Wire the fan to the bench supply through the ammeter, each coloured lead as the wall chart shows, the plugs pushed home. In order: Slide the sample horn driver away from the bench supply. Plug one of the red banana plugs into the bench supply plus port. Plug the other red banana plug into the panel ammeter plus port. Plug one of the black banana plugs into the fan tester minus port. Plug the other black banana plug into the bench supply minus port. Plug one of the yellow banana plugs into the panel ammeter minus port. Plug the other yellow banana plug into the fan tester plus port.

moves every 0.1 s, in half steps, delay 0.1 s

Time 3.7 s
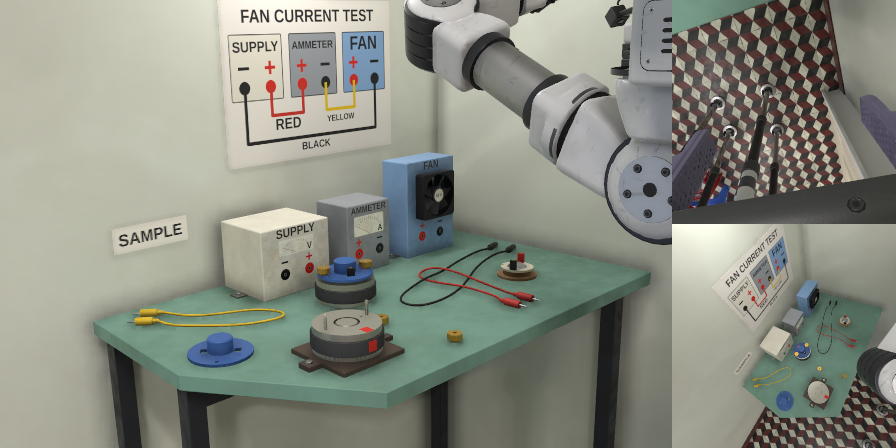C514 R617529517500600500579500561110e535496487

hold
B505500500
B517500500
B533500500
B547500500
B555500501
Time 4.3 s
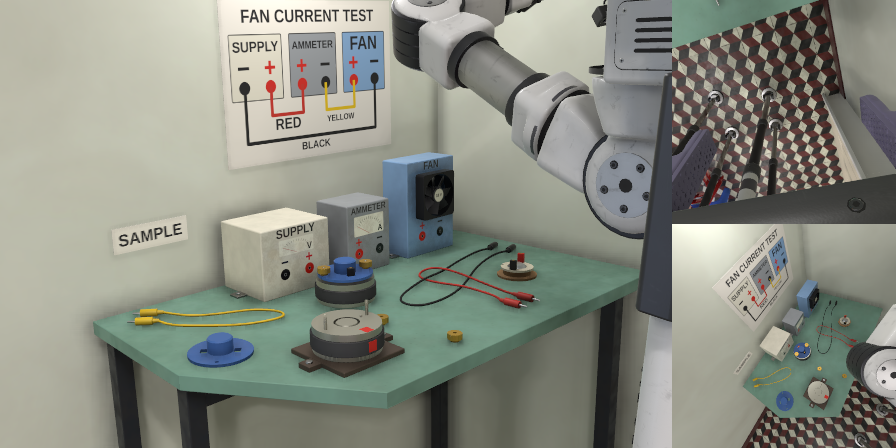C514 R610529526500600500579500561110e528496497

B555500501
B548500501
B536500500
B521500500
hold
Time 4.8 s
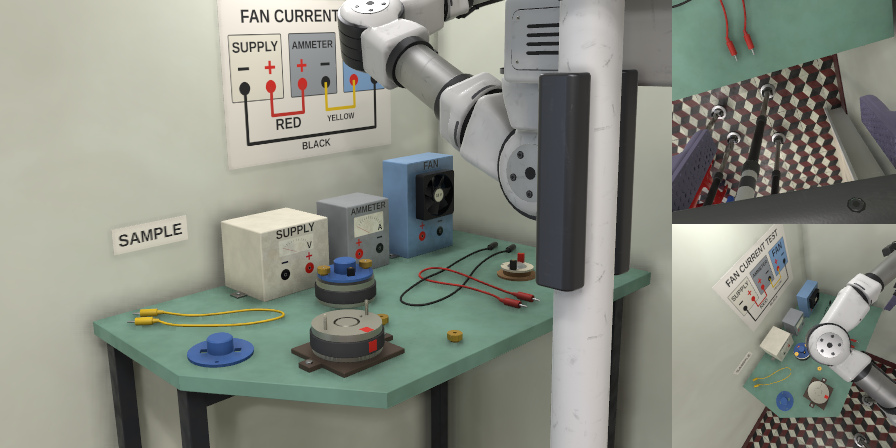C514 R595529545500600499579501561110e514496514

hold
hold
hold
hold
hold
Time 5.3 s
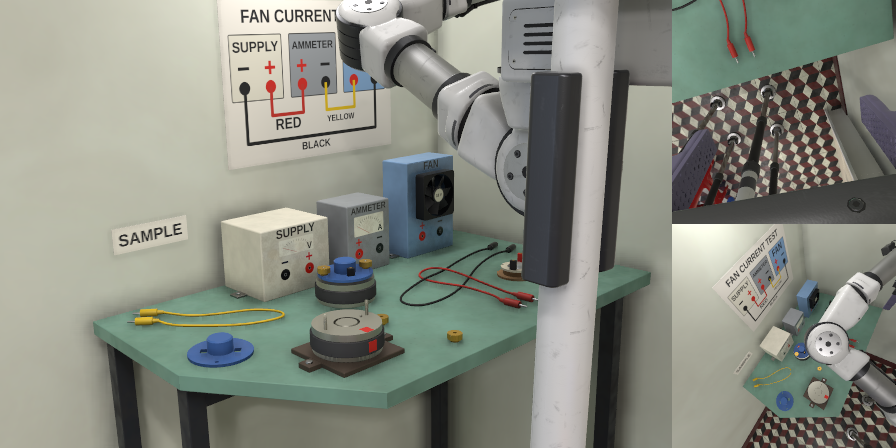C514 R596529544500600500579501561110e514496514

hold
R472516500503500501500
R442532501506498504500
R419544502507498506500
R412550500507498506500
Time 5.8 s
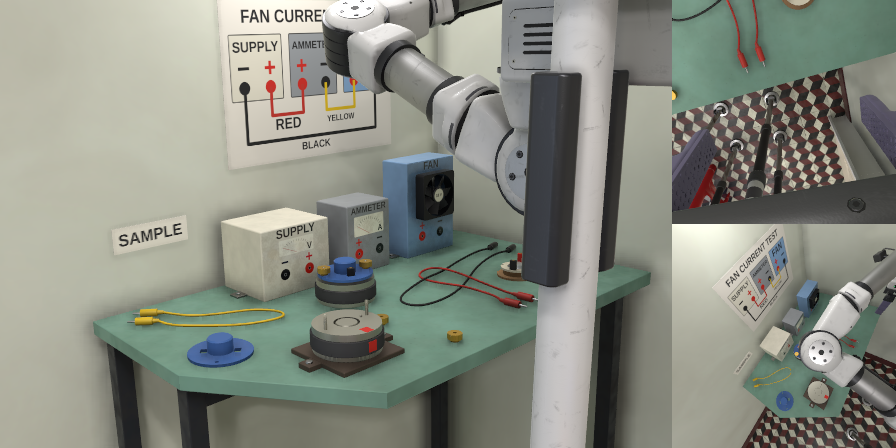C514 R585535545497600503579500562110e506500510

R408554502507498506500
R404554501509498507500
R404554501509498507500
R406552500509500507500e444506423
R406552502507500508500e450500421
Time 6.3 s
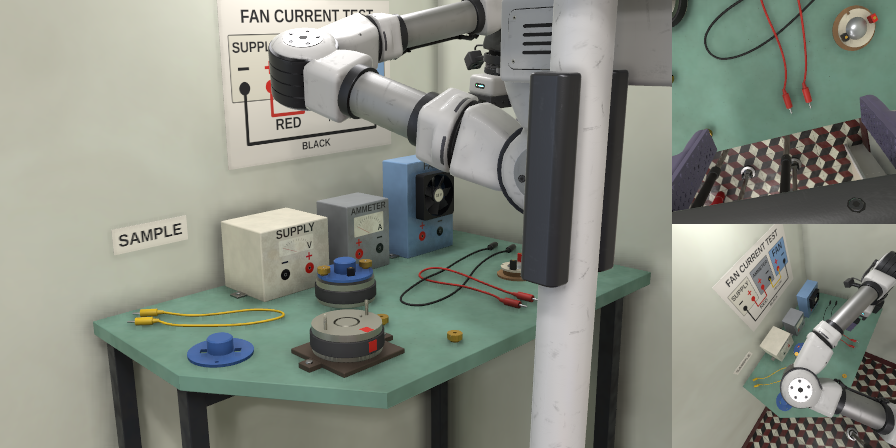C514 R561549545492599511578500563110e488508494

R404552501507498508500e454516426
R404554501509498507500
R404554501509498507500
R406552502507498508500
R406552502507498508500
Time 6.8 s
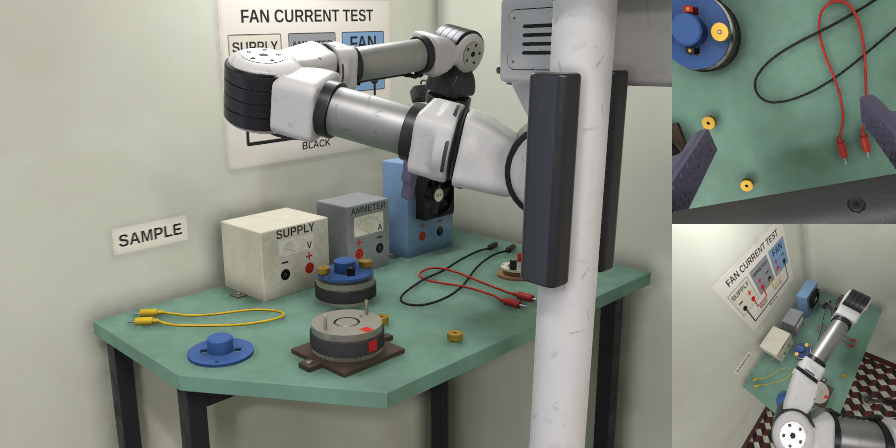C514 R535563546485597518577500564110e477515475

R406554500509498507500
R406554500509498507500
R410550501507498508500
R417546502507498508500
R437542503
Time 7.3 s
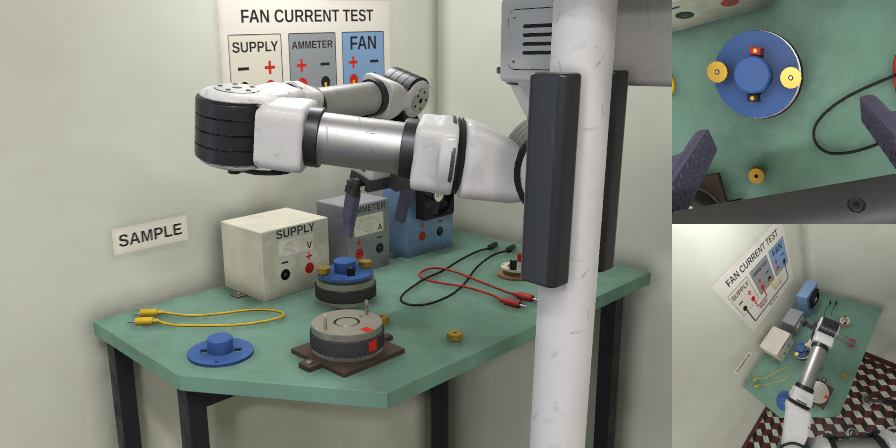C514 R511577547479595524576500565110e472523458

R457536506503500503500
R481522505
R494508502
hold
hold
hold
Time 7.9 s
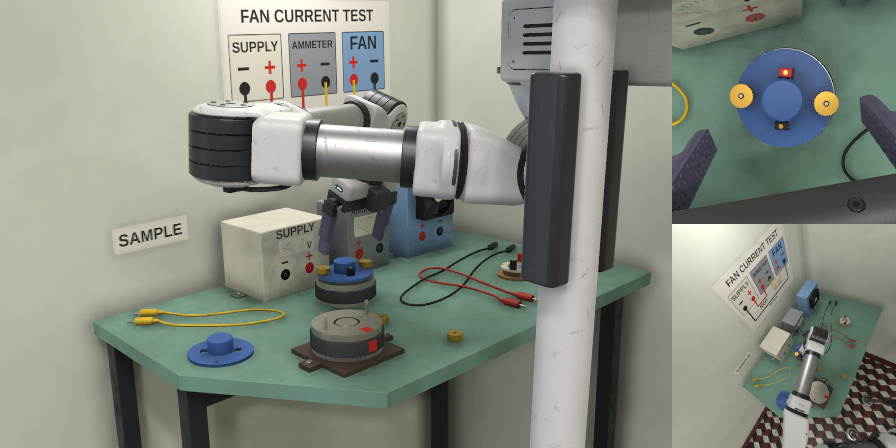C514 R506582548478594526576500565110e471526455

R490520513e498520505
R479540523
R483546522
R490538513
R496532506
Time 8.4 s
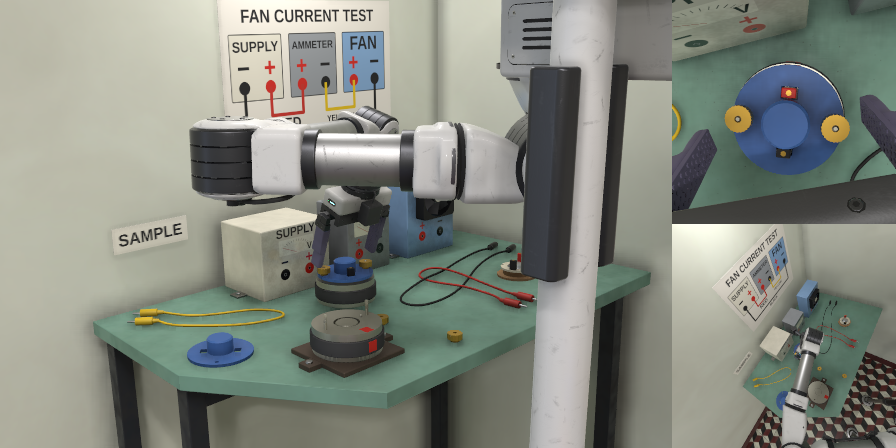C514 R502590552478594526576500565110e471531458

R498532501
R500530500
R502528499
R502516499
hold
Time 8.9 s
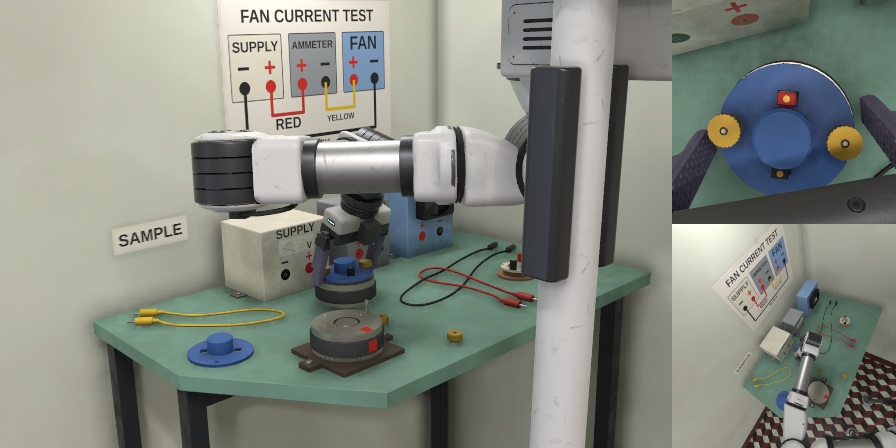C514 R502597552478594526576500565110e471535458

R500500500
R500500500500500500460
R500500500500500500460
R500500500500500500460
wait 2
R500500500500500500490
R500500500500500500490
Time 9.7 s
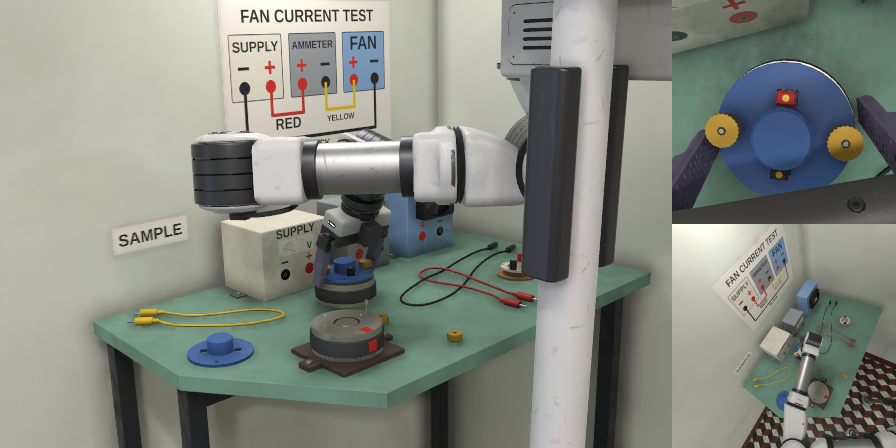C514 R502597552478594526576500565106e471535458

R500500500500500500490
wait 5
R506498498
R510498494
R523496487
R531496481
R535496480
R531498481
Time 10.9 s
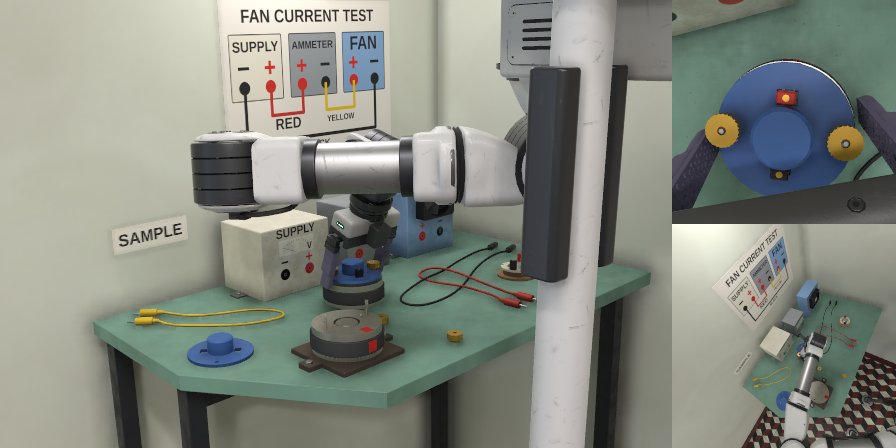C514 R507597549478594526576500565106e471534458

R526498485
R519500488
R512500493
hold
hold
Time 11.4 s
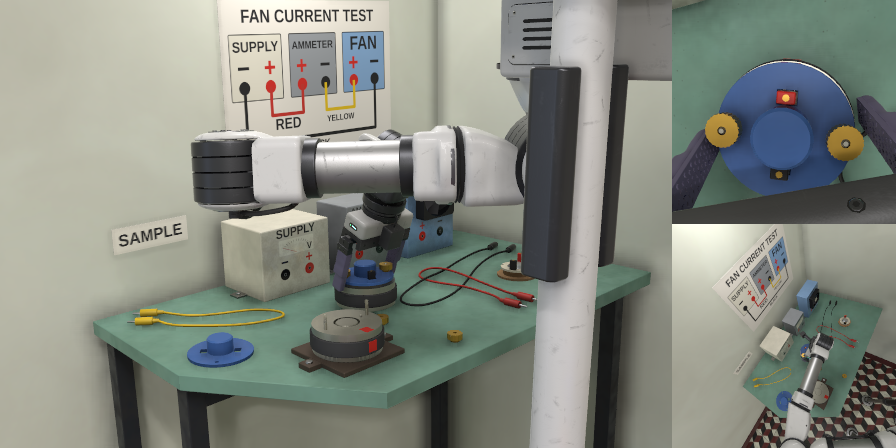C514 R511598547477594526576500565106e471534458

hold
R504500499500500500510
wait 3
R502494499
R500466500500496500500
R499436498500492500500
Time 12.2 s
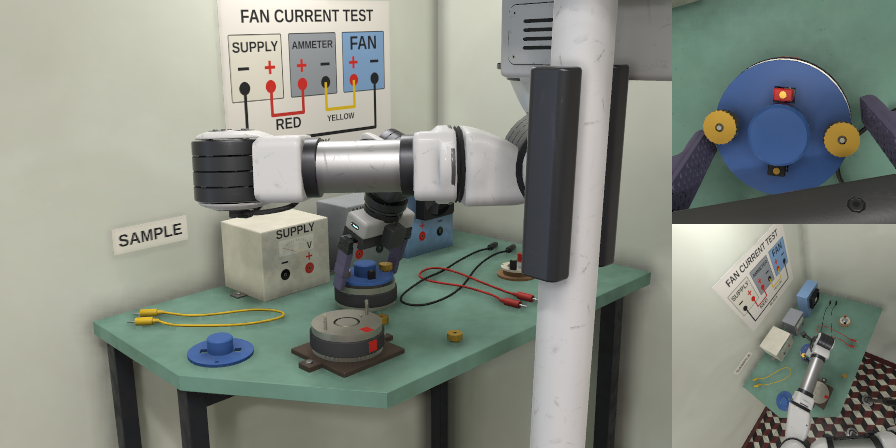C514 R511595547477594526575500566110e471533458

R499416498500484500500e503460507
R499416498500474500491e504464516
R512448497500456500500
R528484495500438500484
R538508494501430502500
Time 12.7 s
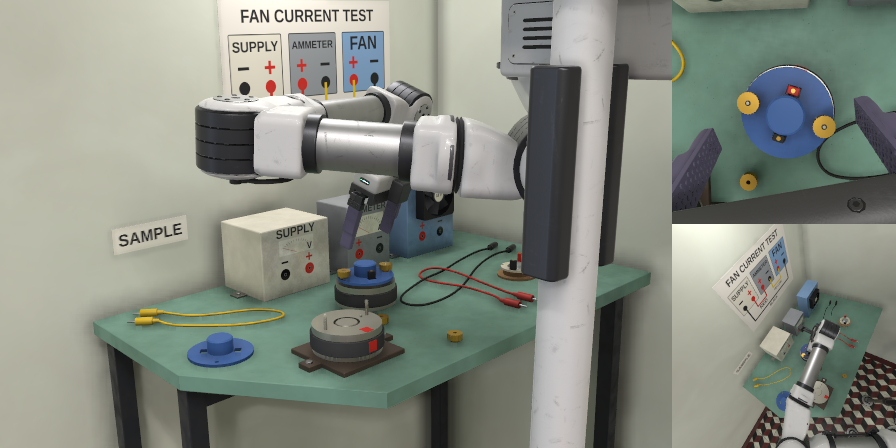C514 R514579546470594518550500586094e473525466

R540510493501428502494e525456574
R542510492500428500500e535426572
R542508492499428503493e533446569
R542510492499428503500e537464567
R544510491500430500493e535470557
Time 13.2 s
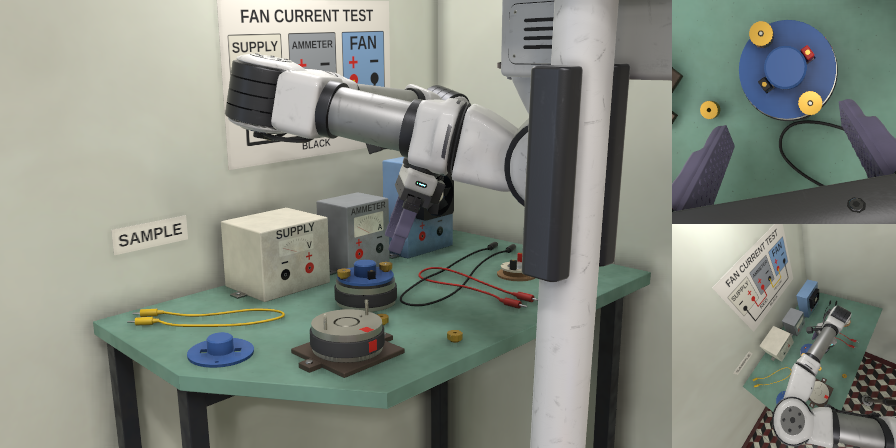C514 R525582544463593495487500599081e481513485

R544508491500430500500e530482548
R546508493500428500494
R546510493498428501500
R548510492498428501493
R549510494498430501500
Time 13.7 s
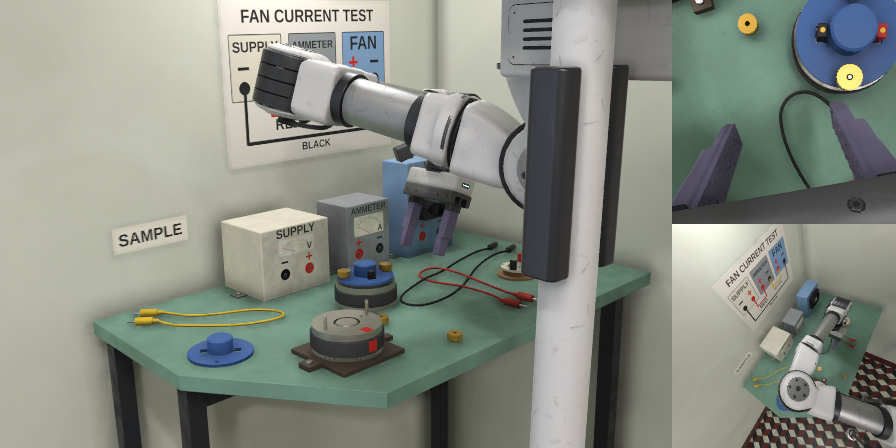C514 R537584541473592473429500571061e488512496

R549510494498430501493
R550510495498428501500
R550508495498428501493
R550508495498428501500
R551510497497430499493
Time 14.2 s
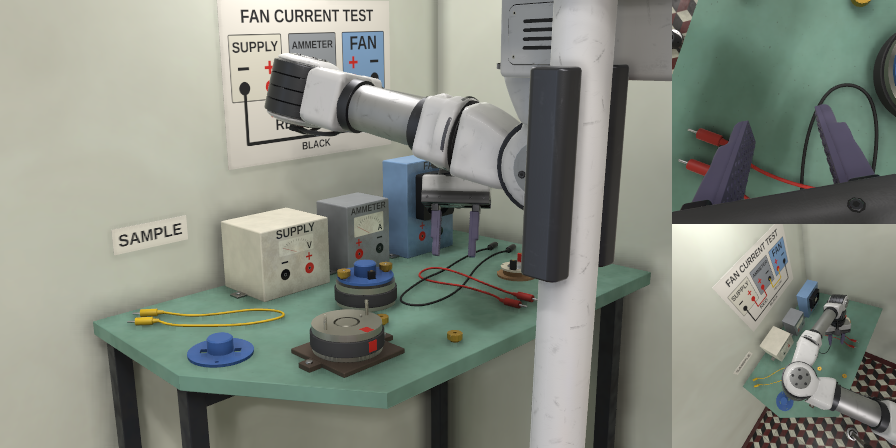C514 R550586540494592460401499513047e490515500

R551510499499430498500
R549510500499428498494
R549512500499428498500
R548516501497430499497
R535526497497438499500
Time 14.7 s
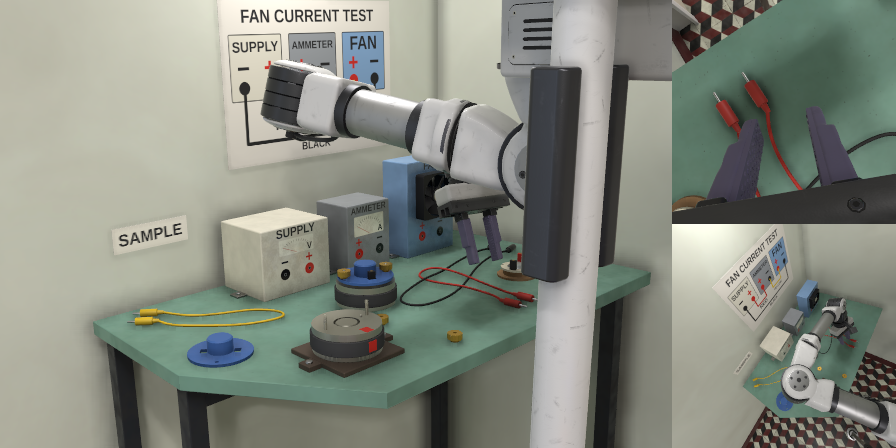C514 R564590540520591464413500451031e488517499

R522534496499448498500
R511524496501470497500
hold
R500500500500498500500
hold
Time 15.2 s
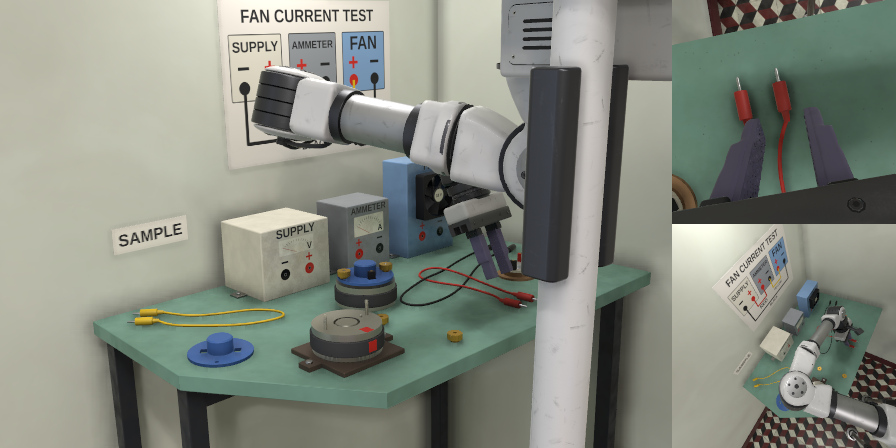C514 R567594539529591470428500431031e486519496

hold
R510518492
R519536484
R521544481
R516542485
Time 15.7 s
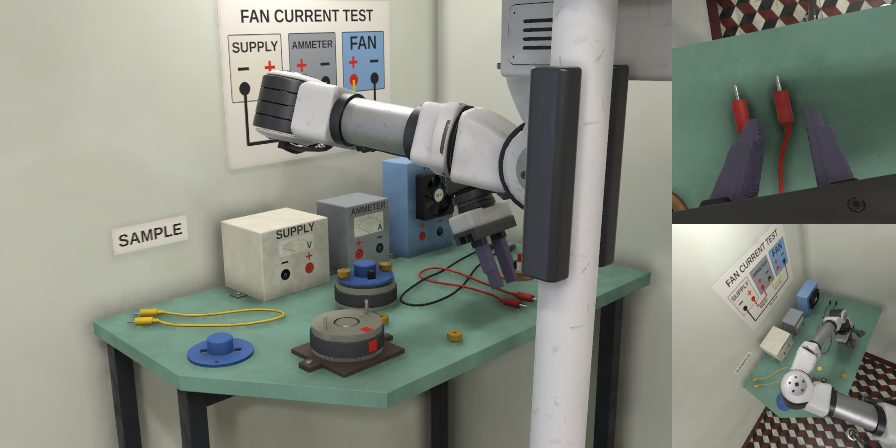C514 R569600536529591469428500431031e486521497

R512534491
R505524496
R501512497
hold
hold
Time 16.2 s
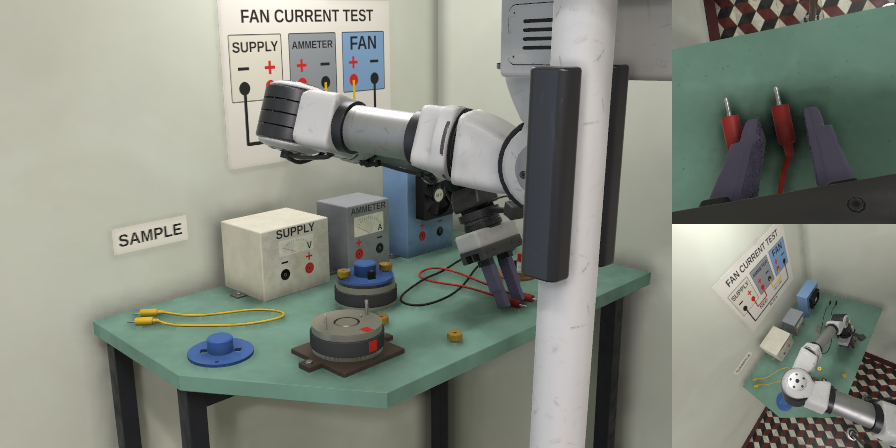C514 R571606535529591470428500431031e487524498

R500504500
R500506500
hold
hold
R500504500
R500502500500500500469
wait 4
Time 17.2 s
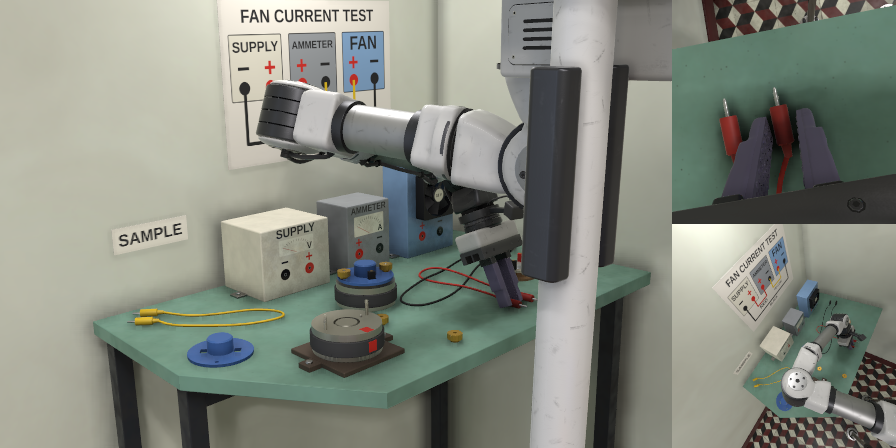C514 R571606535529591469428499431012e487524498

hold
hold
hold
R499470498502506499500
R497440493502514499500
R493428483500534500500
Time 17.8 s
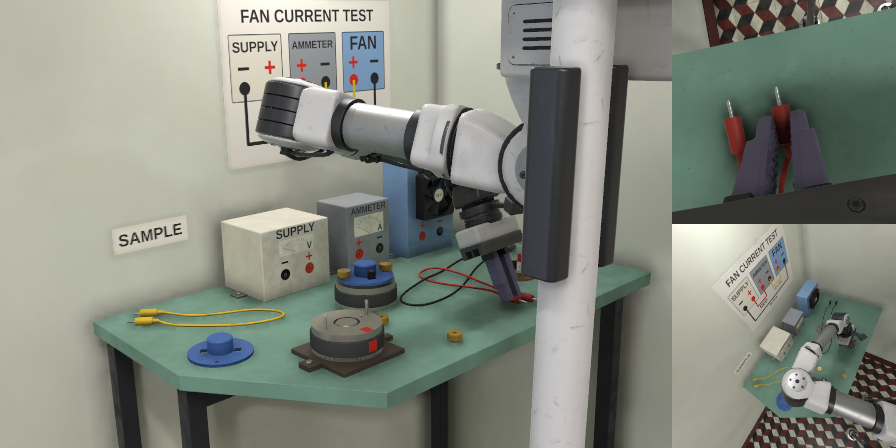C514 R571600534528591469425501434011e487520497

R490432474498554501500
R476440473498564501500
R460448475498566501500
R442460484500566500500e496488491
R431474495500568500500e494496490
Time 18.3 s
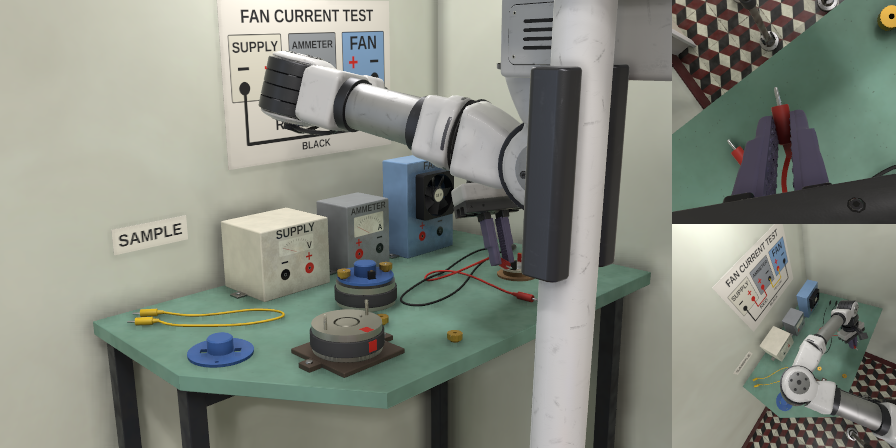C514 R562585528507591459401500484011e488514497

R424486504499568503500
R424490508499568503500
R423494513501566502500
R422498515501566502500
R423500517501568502500e499466481
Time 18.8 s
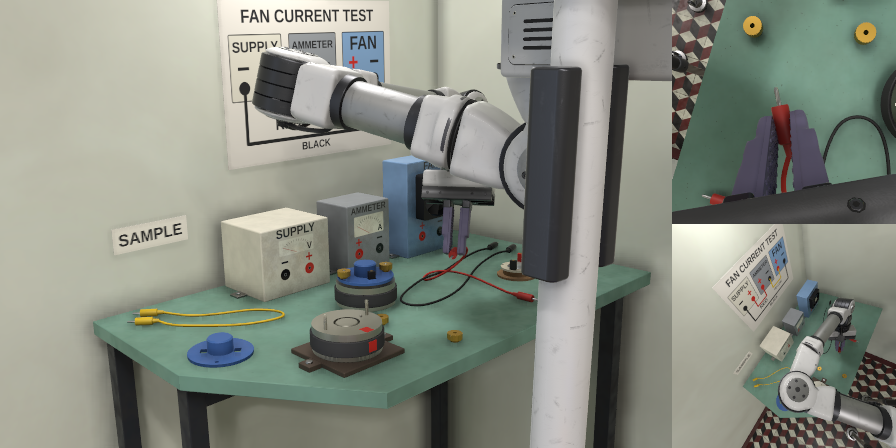C514 R542582531482591462410500543011e486513493

R424500519500568500500e499460477
R424500519500568500500
R426500518500568500500
R426500520501568502500
R427500522501566502500
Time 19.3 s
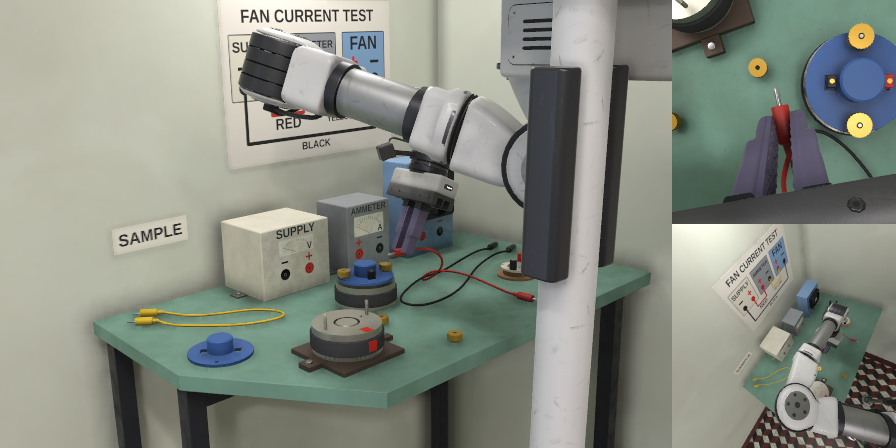C514 R522582536463591480452500588011e483507484

R429500521500566500500e475502443
R429500521500568500500e470516434
R429500521501568502500
R432500523501568502500
R433500526501568502500
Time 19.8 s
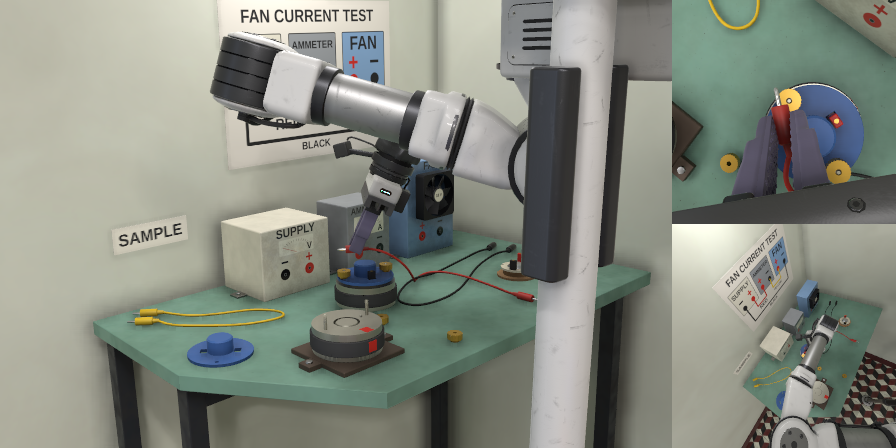C514 R503582542458591505511500599011e476508468

R436502529500568500500
R446508538500566500500
R460516546501566502500
R482536546501558502500
R498554539500548500500e490544502
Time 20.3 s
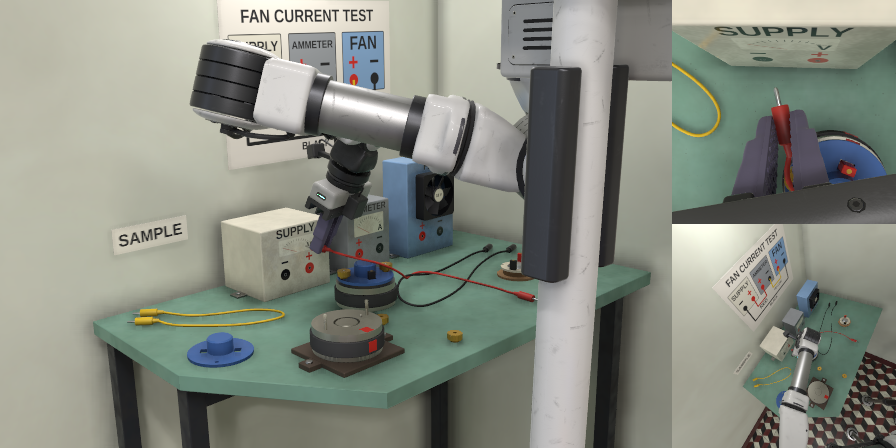C514 R491586553467590527564500577011e473512457

R506560526500532500500
R504554511500518500500
R503532503
hold
hold
